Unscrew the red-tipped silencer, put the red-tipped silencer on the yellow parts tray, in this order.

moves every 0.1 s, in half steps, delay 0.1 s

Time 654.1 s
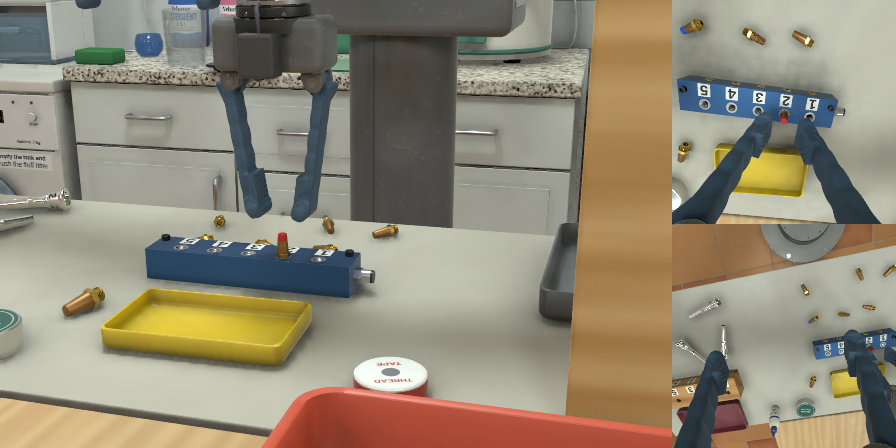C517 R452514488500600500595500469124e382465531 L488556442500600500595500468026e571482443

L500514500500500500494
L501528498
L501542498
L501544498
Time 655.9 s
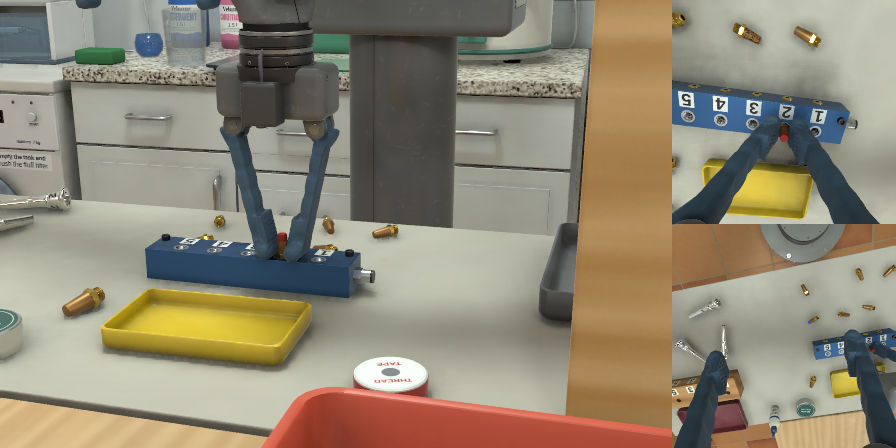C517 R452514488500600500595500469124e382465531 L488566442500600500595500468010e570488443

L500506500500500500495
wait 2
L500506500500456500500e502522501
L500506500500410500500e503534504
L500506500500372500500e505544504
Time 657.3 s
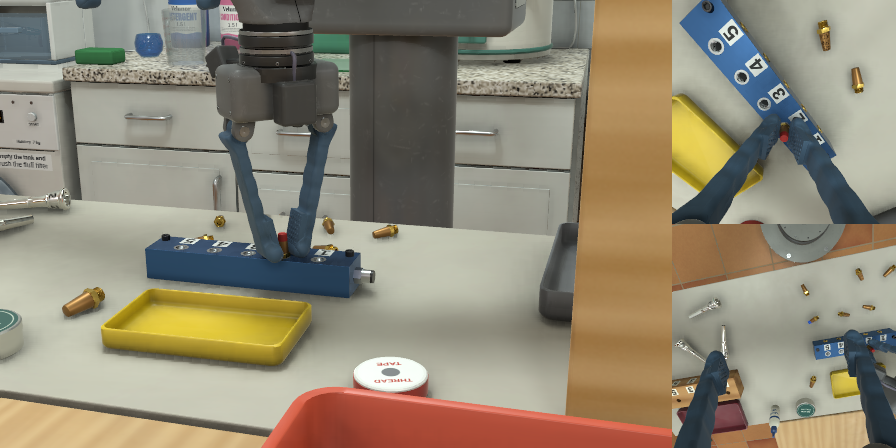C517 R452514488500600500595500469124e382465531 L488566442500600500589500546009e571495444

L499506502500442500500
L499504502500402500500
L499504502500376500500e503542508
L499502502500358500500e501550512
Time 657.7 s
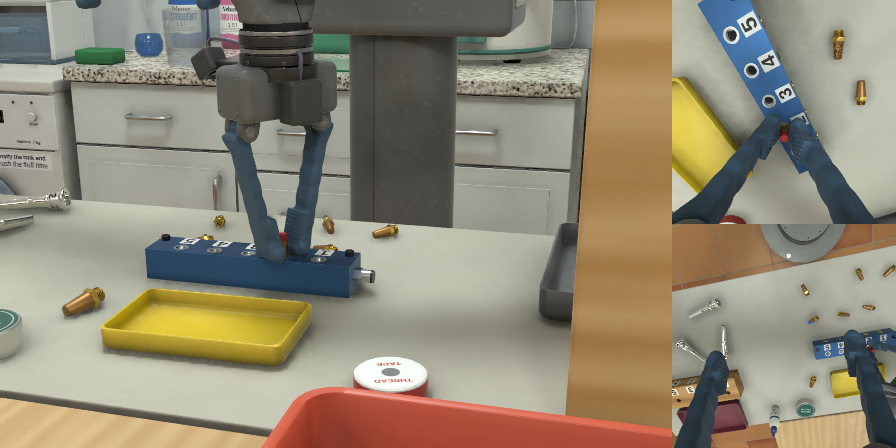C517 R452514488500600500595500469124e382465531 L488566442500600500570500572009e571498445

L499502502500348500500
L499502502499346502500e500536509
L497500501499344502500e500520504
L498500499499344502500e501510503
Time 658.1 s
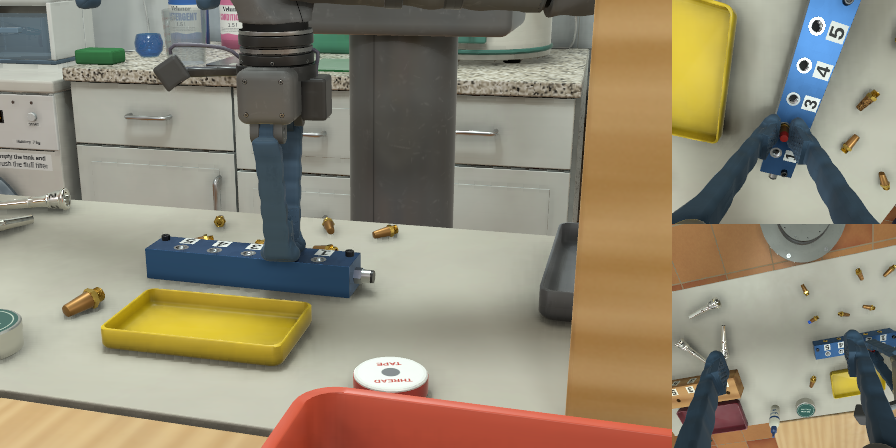C517 R452514488500600500595500469124e382465531 L488566442500600500497500600009e571504446

L498500499500344500500e499506502
L498500499500344500500e498500499
L498500499500344500500e498498499
L498500499500344500500e500500500
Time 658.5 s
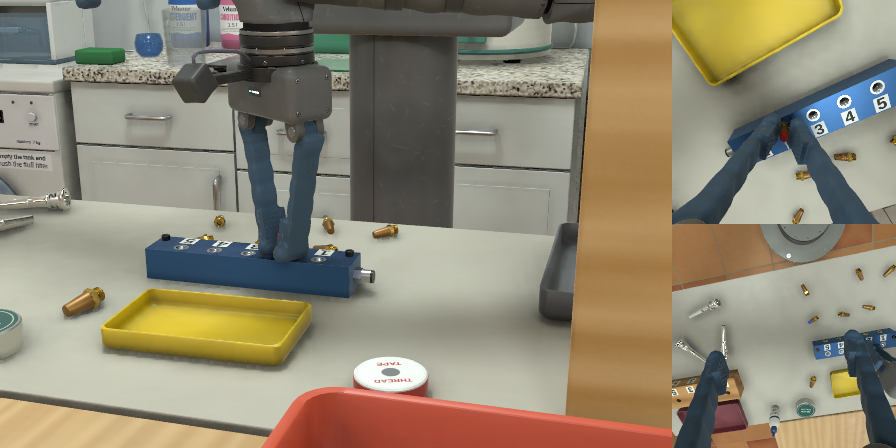C517 R452514488500600500595500469124e382465531 L488566442500600500424500565009e571504446

L500500500500344500500e500502500
L500500500500344500500e500500500
L500500500498344499500e500498500
L500500500500346500500e498498499
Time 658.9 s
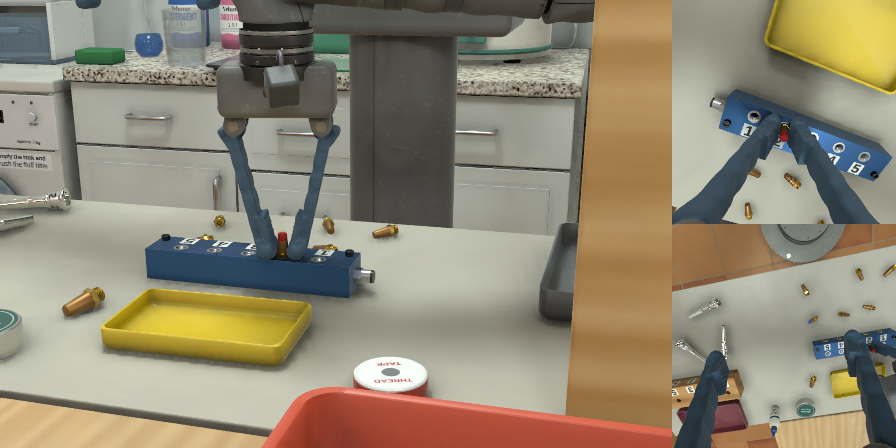C517 R452514488500600500595500469124e382465531 L488566442500600500401500486009e571504446

L500500500500346500500e498500499
L500500500500346500500e499502502
L500500500500346500500e498510504
L500500500500346500500
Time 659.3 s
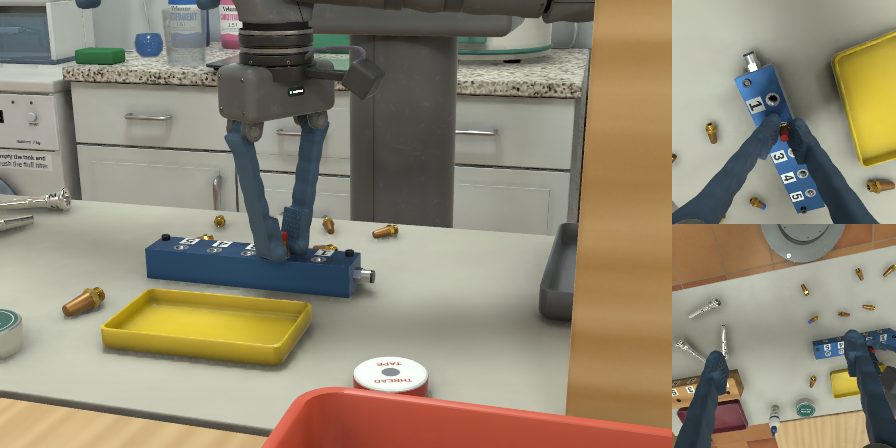C517 R452514488500600500595500469124e382465531 L488566442500600500444500417009e571505446

L500500500500348500500
L502500501500364500500
L502500501500388500500
L502500501500426500500
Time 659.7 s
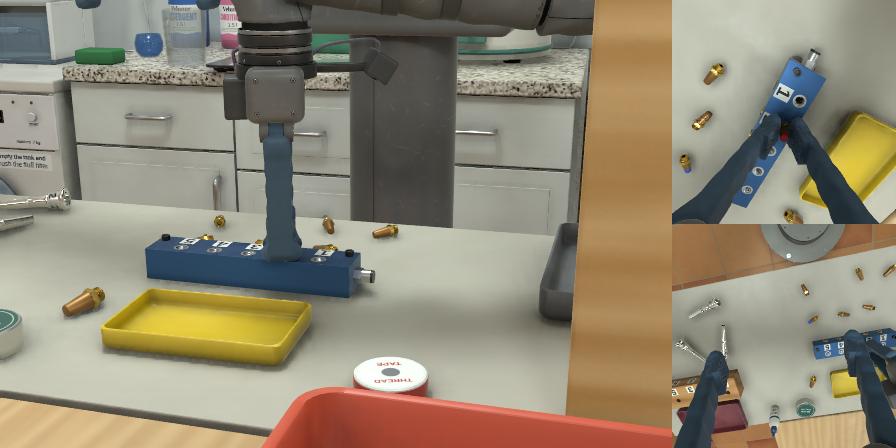C517 R452514488500600500595500469124e382465531 L488566442500600500520500402009e571510448

hold
hold
hold
hold
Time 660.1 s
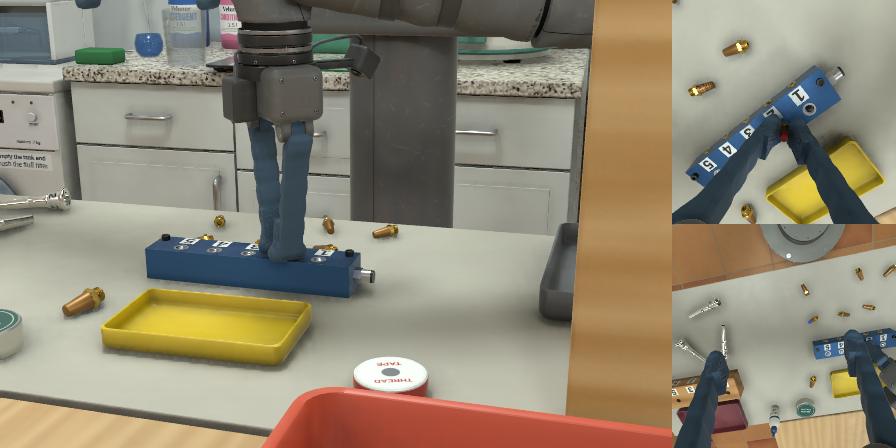C517 R452514488500600500595500469124e382465531 L488566442500600500543500410009e570511449

hold
L502500501500500500510
hold
hold
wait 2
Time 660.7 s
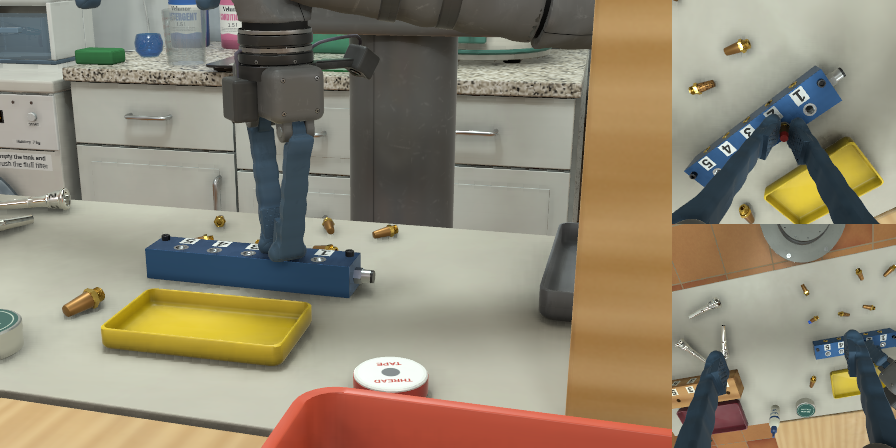C517 R452514488500600500595500469124e382465531 L488565442500600500544500410017e570511449

hold
L498500499500524500500
L498498499500564500500
L500498500500604500500
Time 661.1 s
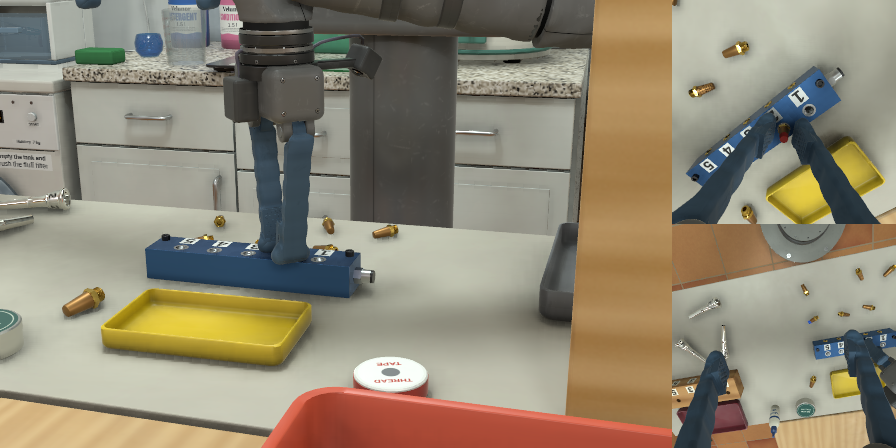C517 R452514488500600500595500469124e382465531 L488566442500600500534500406019e571510448

L500498500500632500500
L500498500500646500500
L500498500501652498500
L500498500503654499500
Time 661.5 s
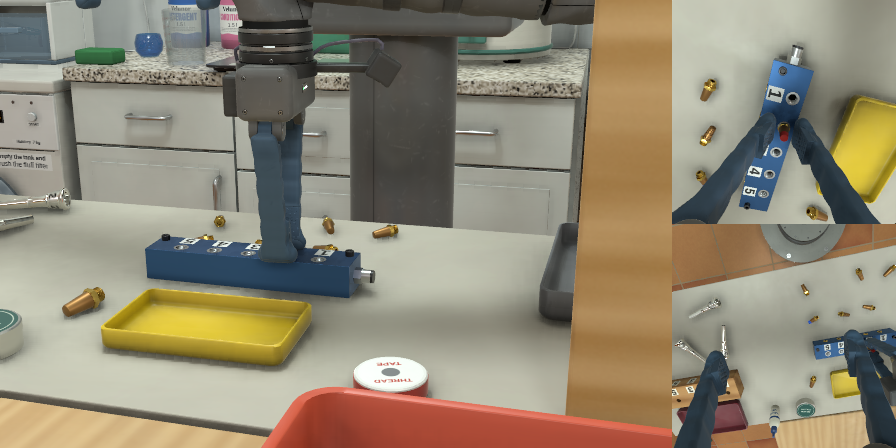C517 R452514488500600500595500469124e382465531 L488565442500600499461500408019e571503446

L500496500503654499500
L500498500502654501500
L500498500500654500500e502460492
L500498500500654500500
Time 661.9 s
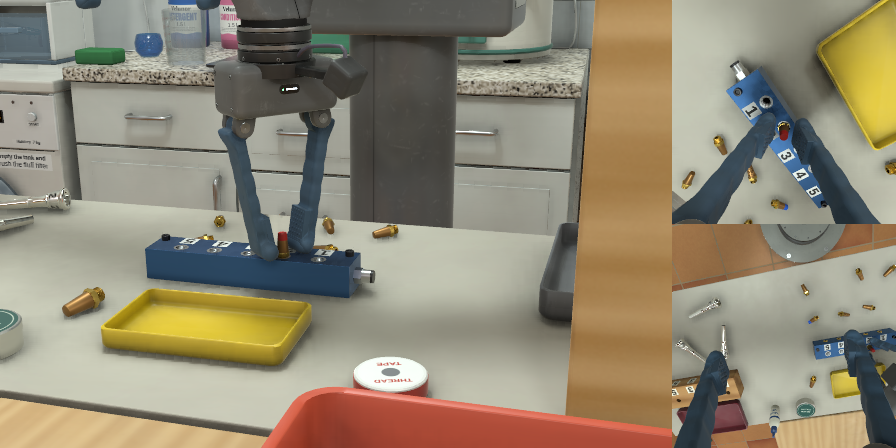C517 R452514488500600500595500469124e382465531 L488565442500600500405500467019e571495444

L500500500500654500500
L500498500502654501500
L501500498502654501500
L501500498502654501500
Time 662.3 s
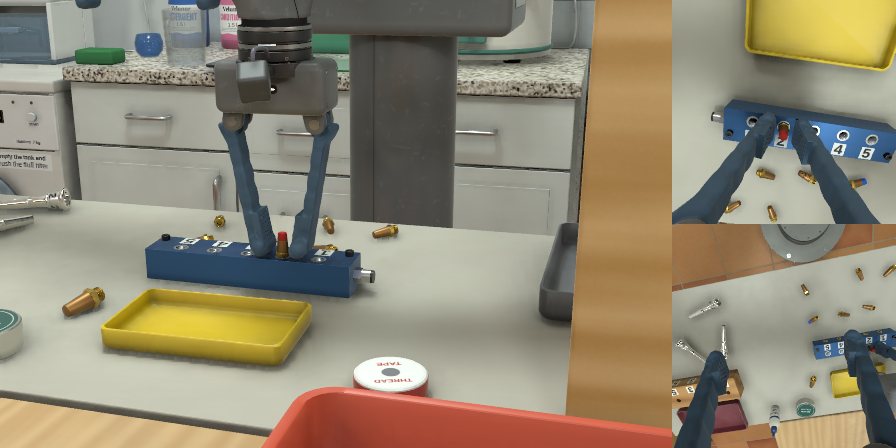C517 R452514488500600500595500469124e382465531 L488565442500600500413500548019e570489443

L500500500500654500500
L500500500500654500500
L500500500500654500500
L500498500500654500500
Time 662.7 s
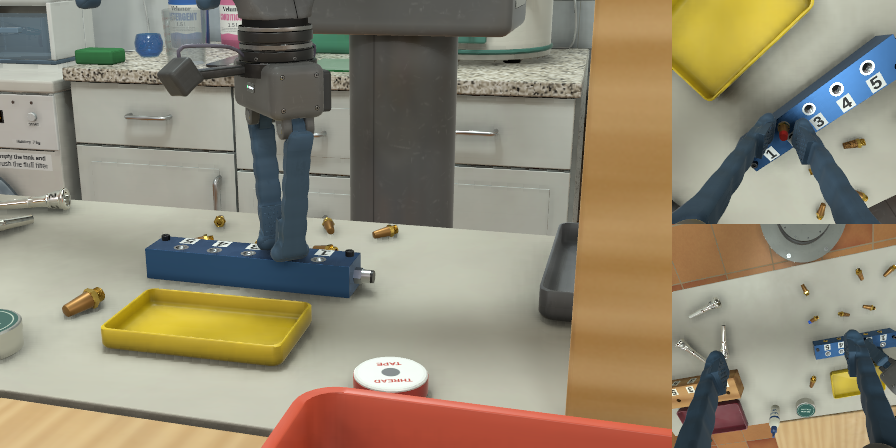C517 R452514488500600500595500469124e382465531 L488565442500600500477500597019e569482443

L500498500500654500500
L500500500500654500500
L500500500500654500500e495476502
L500500500503654499500
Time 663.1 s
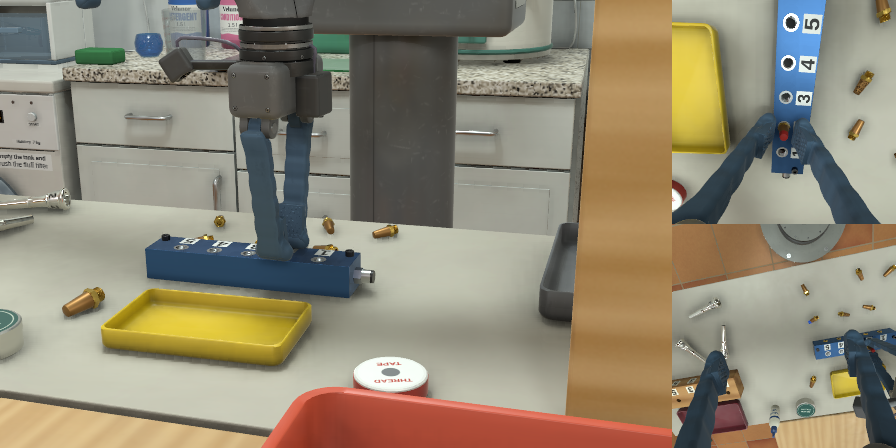C517 R452514488500600500595500469124e382465531 L488565442500600499557501582019e568477443

L500498500501654498500
L500500500501654498500
L500500500500654500500
L501500498500652500500
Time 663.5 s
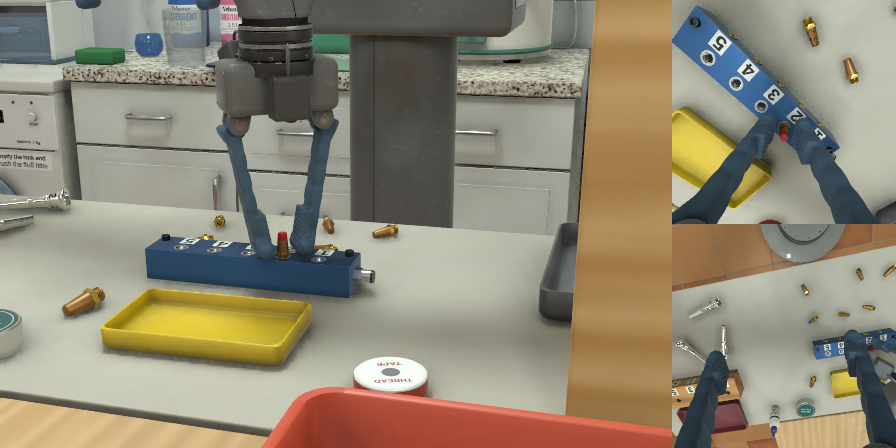C517 R452514488500600500595500469124e382465531 L488565442500600500599500513019e567473444

L500500500502646501500
L500500500500620500500
L500500500500578500500
hold
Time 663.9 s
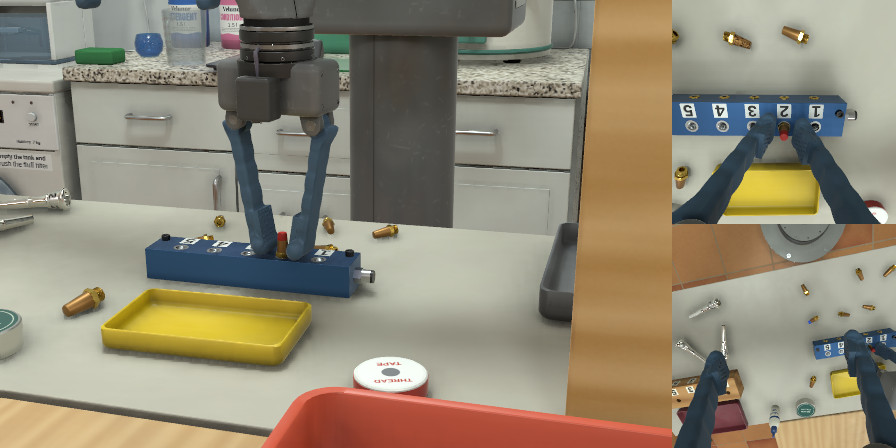C517 R452514488500600500595500469124e382465531 L488565442500600500585500447019e566470444

hold
L500500500500504500481
hold
hold
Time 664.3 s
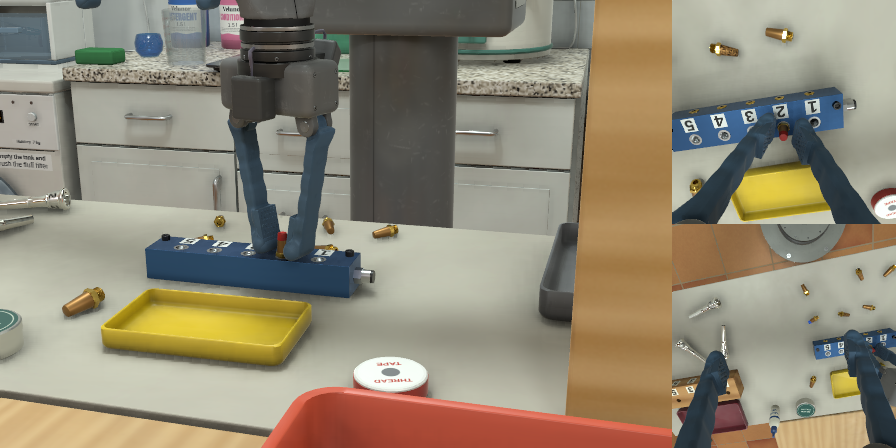C517 R452514488500600500595500469124e382465531 L488565442500600500581500442019e566469444

hold
hold
hold
hold
hold
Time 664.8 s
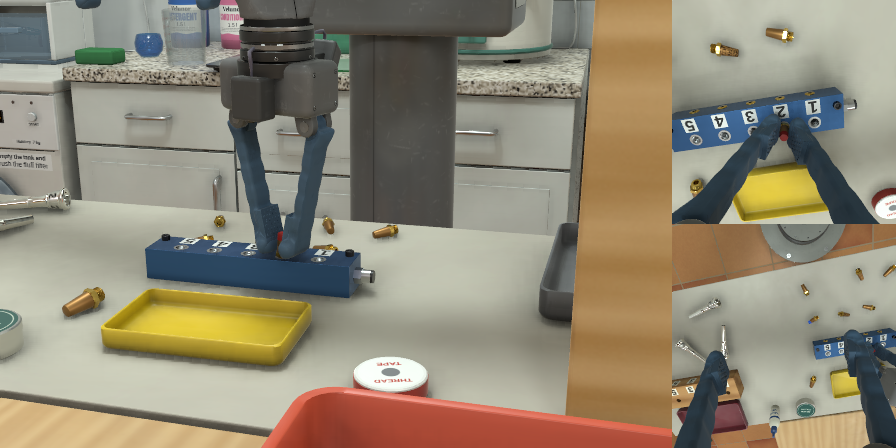C517 R452514488500600500595500469124e382465531 L488565442500600500581500442008e566469444

L500498500500474500500
L500498500500430500500
L500498500500388500500
L500498500500362500500
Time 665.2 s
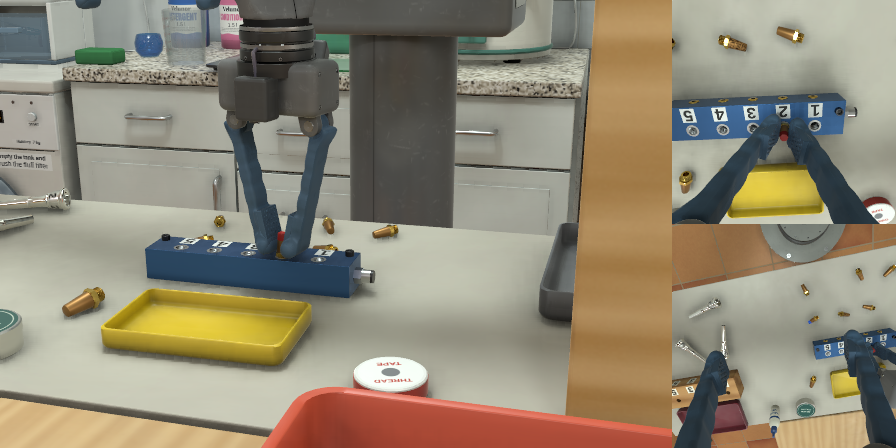C517 R452514488500600500595500469124e382465531 L488565442500600500594500466008e566470444

L500498500500350500500e511528496
L500498500500346500500
L500498500500346500500
L500498500499346502500
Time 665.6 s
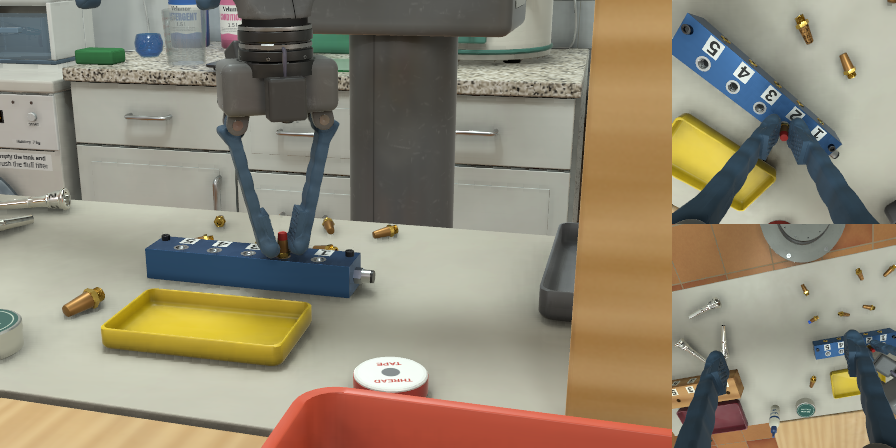C517 R452514488500600500595500469124e382465531 L488565442501600500589500546008e567475443

L500498500499346502500
L500498500499346502500
L500498500500346500500
L500498500500346500500
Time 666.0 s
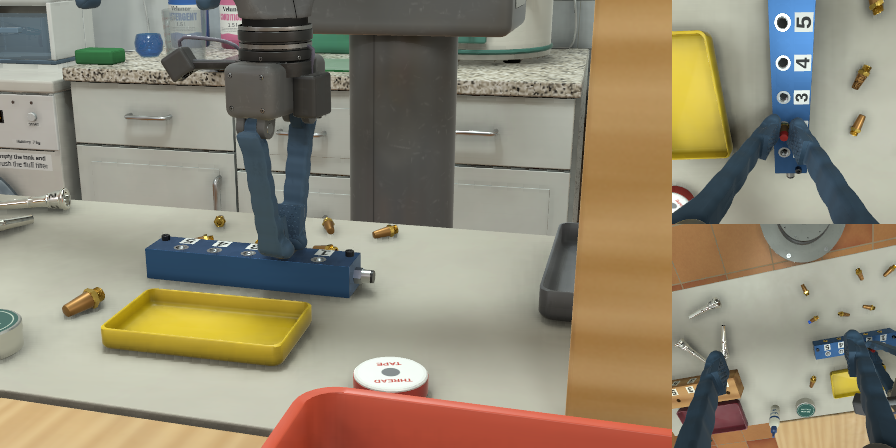C517 R452514488500600500595500469124e382465531 L488565442500600500526500597008e569479443

L500498500500346500500
L500498500499346502500
L500498500499346502500e511542501
L500498500499344502500
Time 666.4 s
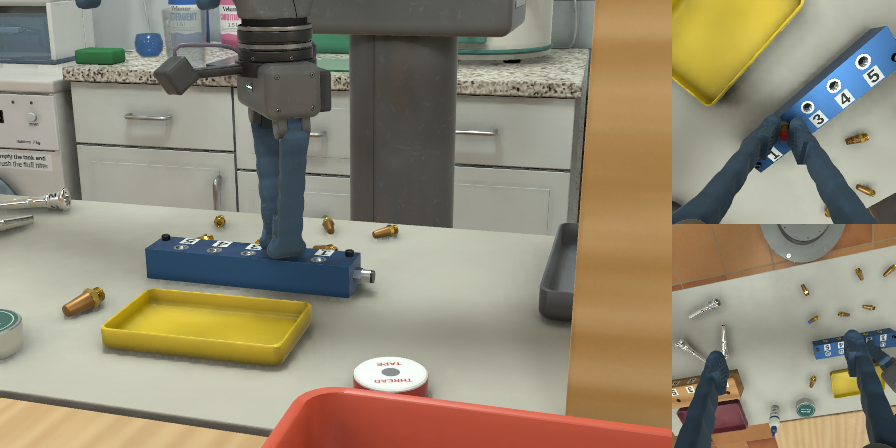C517 R452514488500600500595500469124e382465531 L488565442500600500446500584008e570484443

L500498500500344500500
L500498500500346500500
L500498500500346500500
L500498500500346500500
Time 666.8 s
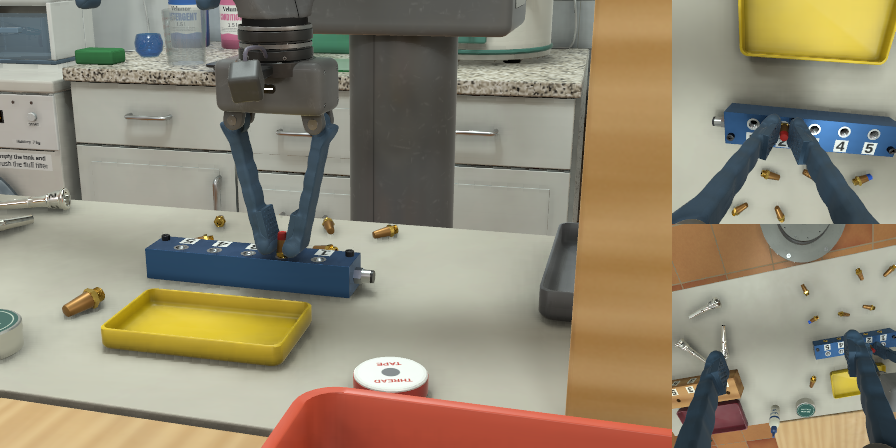C517 R452514488500600500595500469124e382465531 L488565442500600500401500516008e571491444

L500498500500346500500
L500498500500346500500
L500498500500346500500
L500498500500346500500e501552512
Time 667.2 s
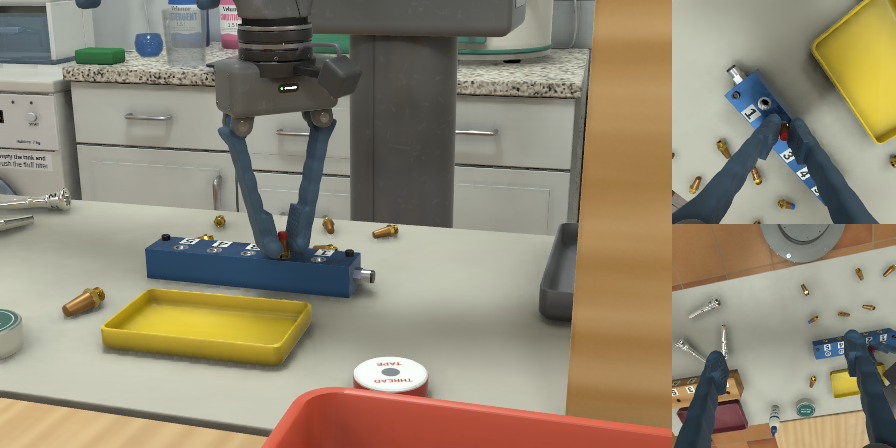C517 R452514488500600500595500469124e382465531 L488565442500600500422500437008e571497445

L500496500499346502500
L500496500499346502500
L500496500499346502500
L500494500500346500500
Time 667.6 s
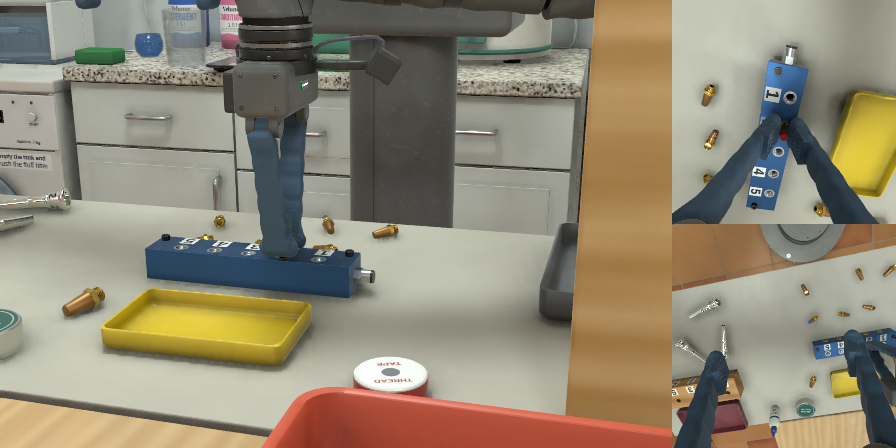C517 R452514488500600500595500469124e382465531 L488565442500600500494500400008e571506447

L500494500500370500500
L500496500500414500500
hold
hold
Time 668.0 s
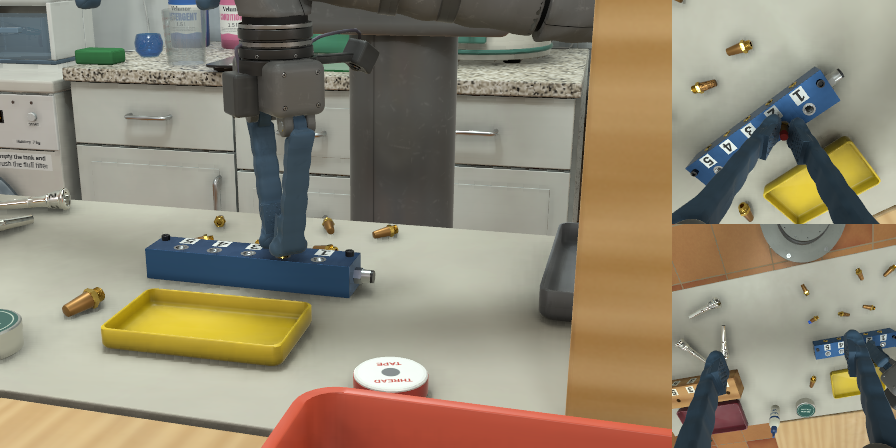C517 R452514488500600500595500469124e382465531 L488565442500600500550500413008e570510448

L500496500
hold
hold
L500496500500500500511
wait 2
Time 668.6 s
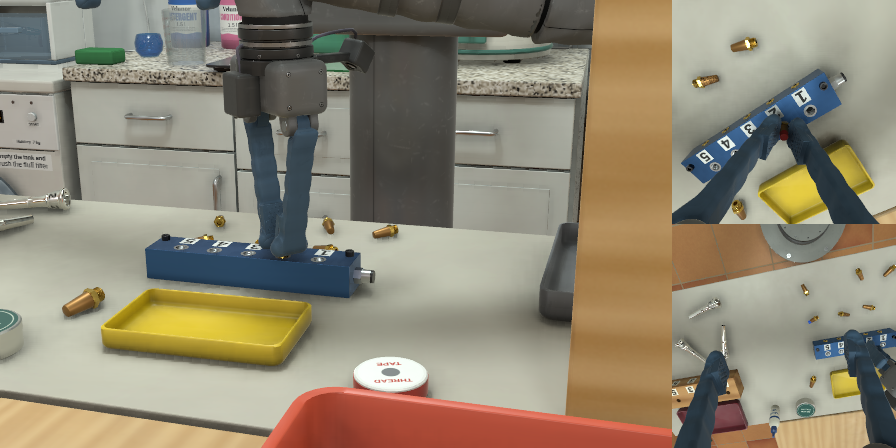C517 R452514488500600500595500469124e382465531 L488565442500600500550500414009e570511448

hold
hold
hold
L500502500500526500500
L500502500500570500500
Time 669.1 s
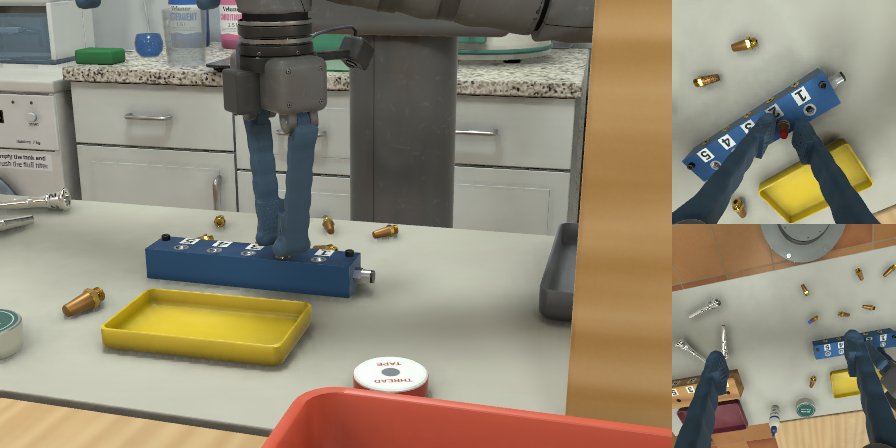C517 R452514488500600500595500469124e382465531 L488564442500600500549500413019e570510448

L500502500500612500500
L500502500500638500500
L500502500502648501500
L500502500502652501500
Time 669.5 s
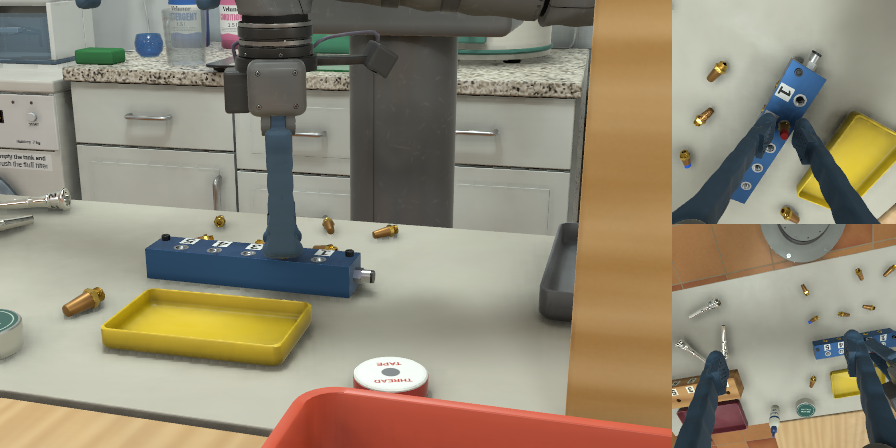C517 R452514488500600500595500469124e382465531 L488564442500600500485500401019e571504446

L501502498500654500500
L500502500500654500500
L500500500500654500500e499458493
L500500500501654498500e497460492
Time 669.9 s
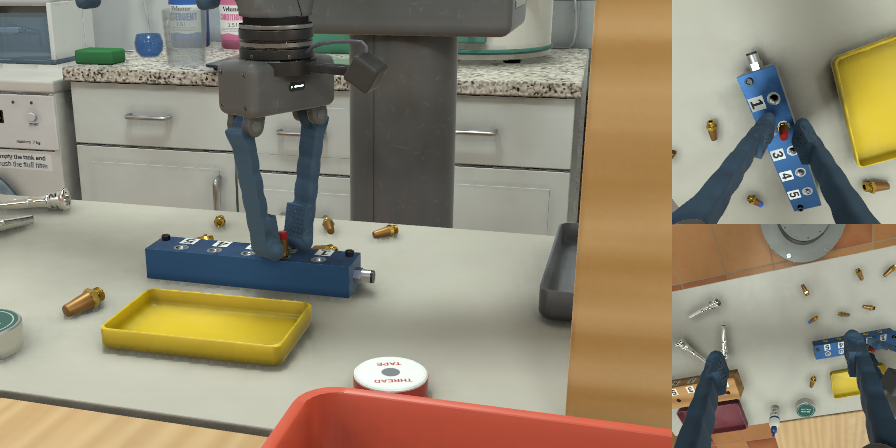C517 R452514488500600500595500469124e382465531 L488565442500600500417500445019e571496444

L500500500500654500500
L500500500500654500500
L500498500500654500500
L500498500500654500500
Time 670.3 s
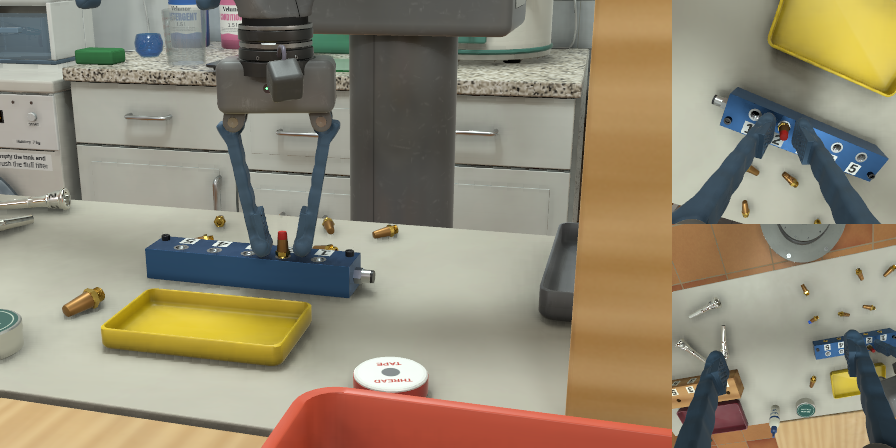C517 R452514488500600500595500469124e382465531 L488565442500600500403500525019e571490443

L500500500500654500500
L500500500502654501500
L500500500500654500500
L500500500500654500500
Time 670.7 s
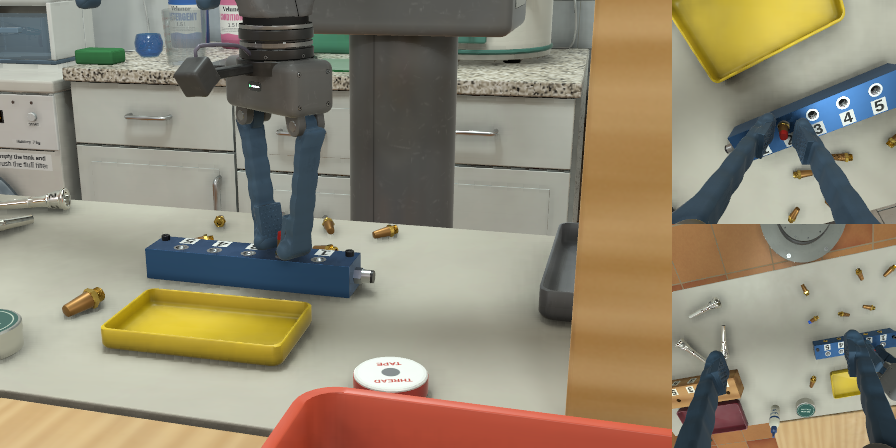C517 R452514488500600500595500469124e382465531 L488565442500600500453500588019e570483443

L500500500500654500500
L501498498501654498500
L501500498501654498500
L500498500501654498500e493474501
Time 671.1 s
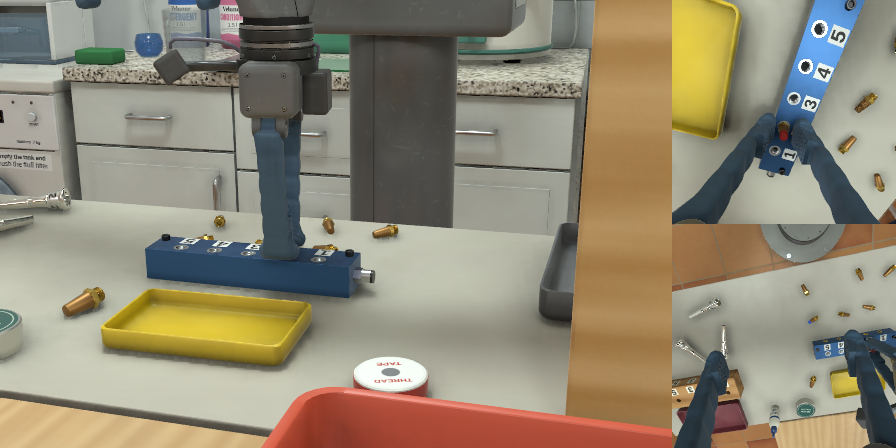C517 R452514488500600500595500469124e382465531 L488565442500600500534500594019e568477443

L500500500500654500500
L500500500502654501500
L500500500500656500500
L500500500500654500500
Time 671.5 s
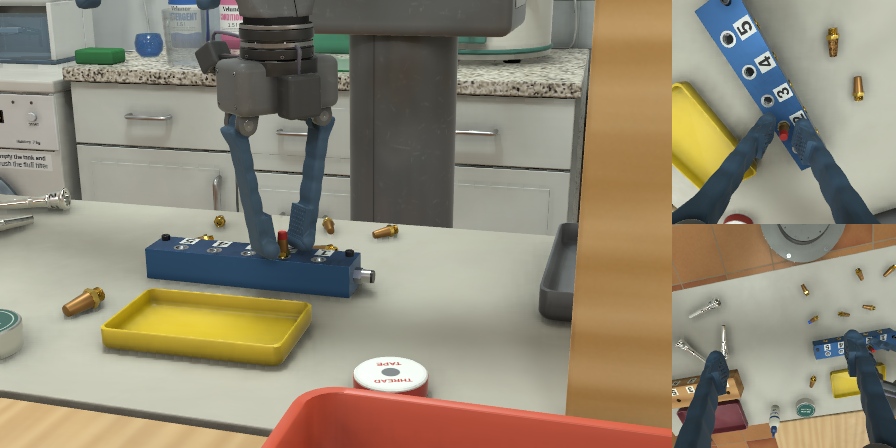C517 R452514488500600500595500469124e382465531 L488565442500600500593500537019e567474443

L500500500500654500500
L500500500501654498500
L500500500501630498500
L498500499500586500500
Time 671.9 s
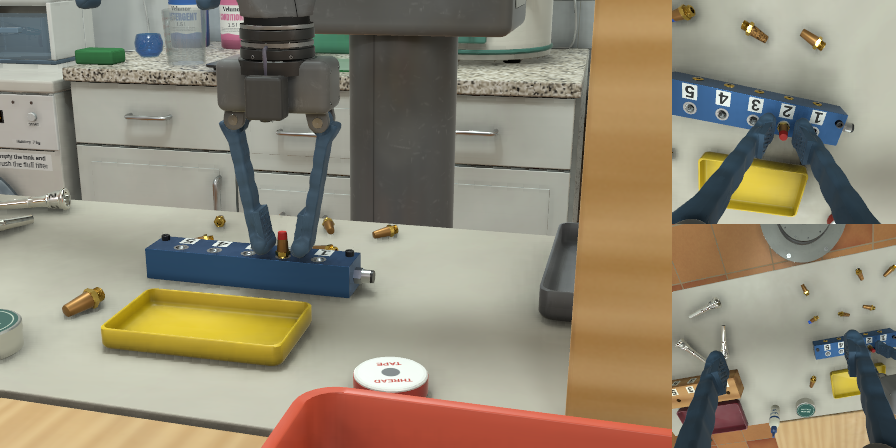C517 R452514488500600500595500469124e382465531 L488565442500600500591500458019e566470444

L500500500
hold
L500500500500504500481
hold
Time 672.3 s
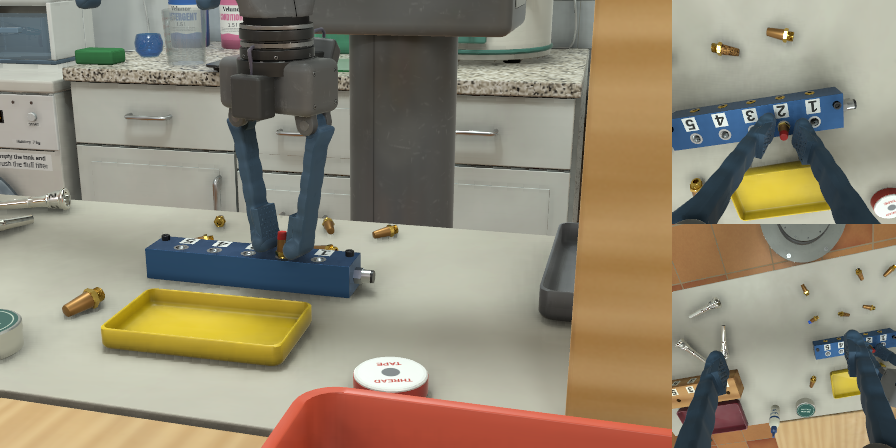C517 R452514488500600500595500469124e382465531 L488565442500600500581500442019e566469444

hold
hold
hold
hold
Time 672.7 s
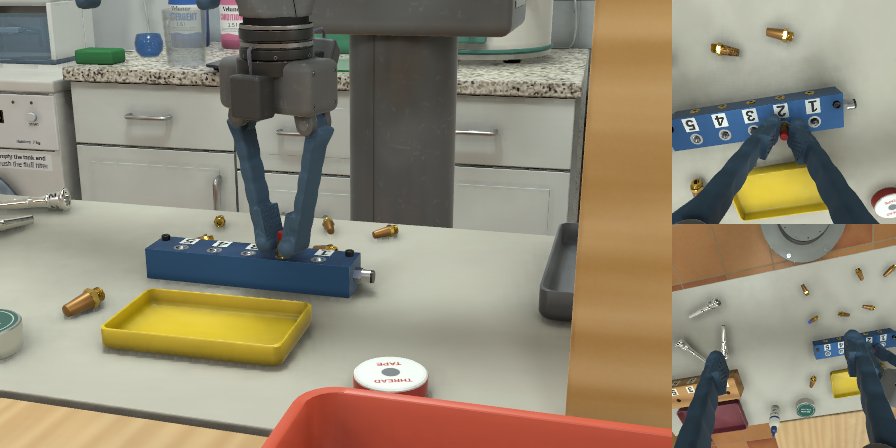C517 R452514488500600500595500469124e382465531 L488565442500600500581500442008e566469444

L500498500500474500500
L500498500500430500500
L500498500500388500500
L500498500500362500500
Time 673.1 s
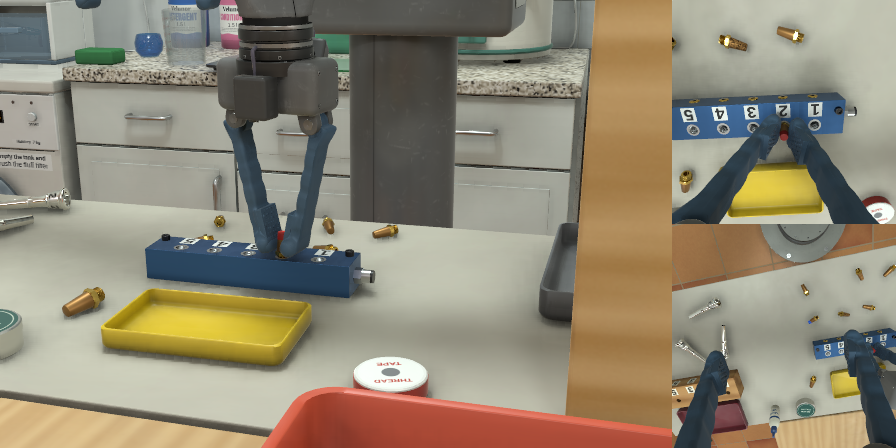C517 R452514488500600500595500469124e382465531 L488565442500600500594500466008e566470444

L500498500500350500500
L500498500500348500500e512530497
L500498500499346502500
L500498500499346502500
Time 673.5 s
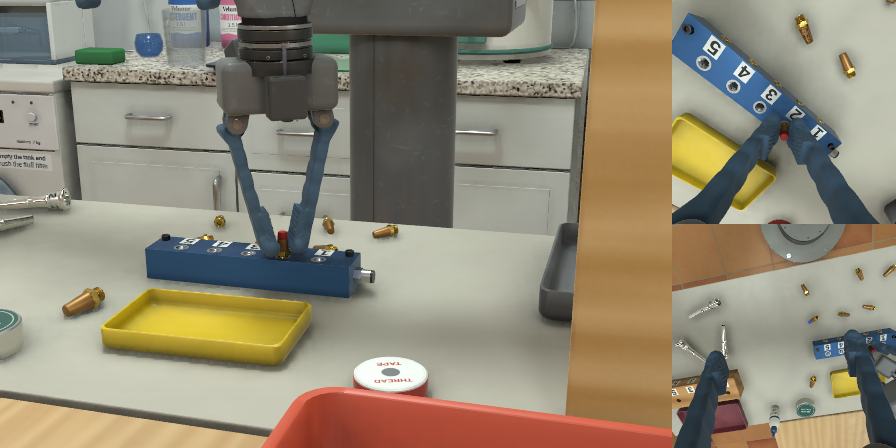C517 R452514488500600500595500469124e382465531 L488565442500600500589500545008e567474444

L500498500499346502500
L500498500500346500500
L500498500500346500500
L500498500500346500500
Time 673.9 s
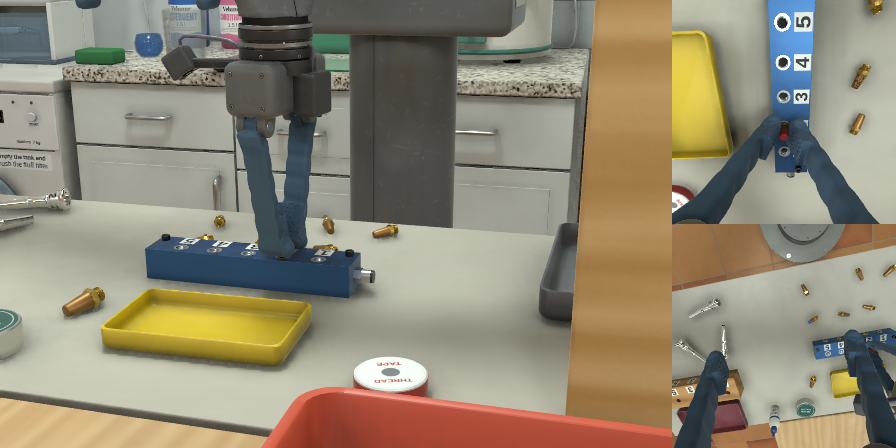C517 R452514488500600500595500469124e382465531 L488565442500600500526500596008e568478443

L500498500499344502500
L500498500499344502500
L500498500499346502500
L500498500500346500500
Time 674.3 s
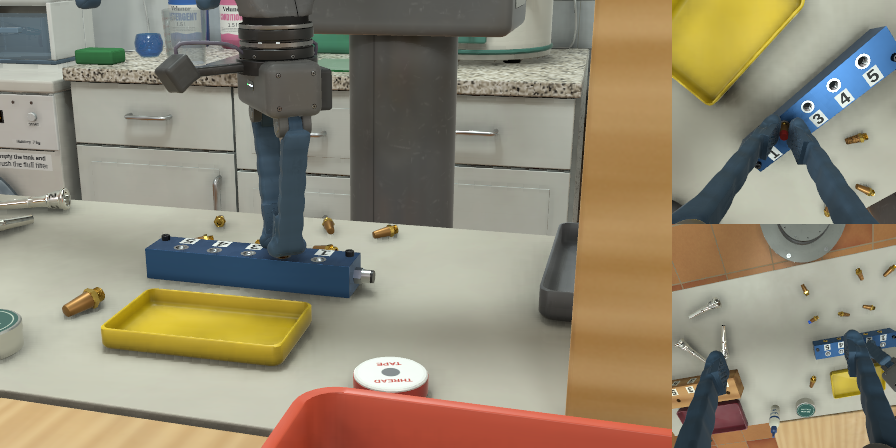C517 R452514488500600500595500469124e382465531 L488565442500600500446500584008e570484443

L500498500500346500500e505544503
L500498500500346500500
L500498500500346500500
L500498500500346500500
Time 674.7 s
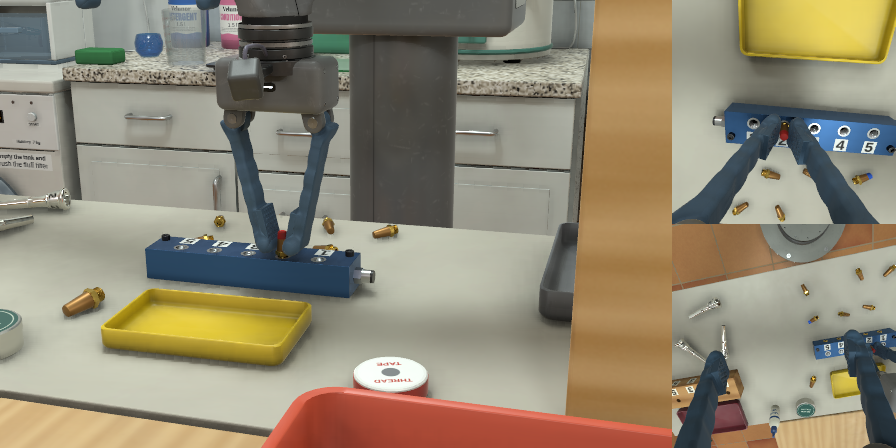C517 R452514488500600500595500469124e382465531 L488565442500600500401500516008e571490444

L500498500500344500500
L500498500500344500500
L500498500500346500500
L500498500500346500500
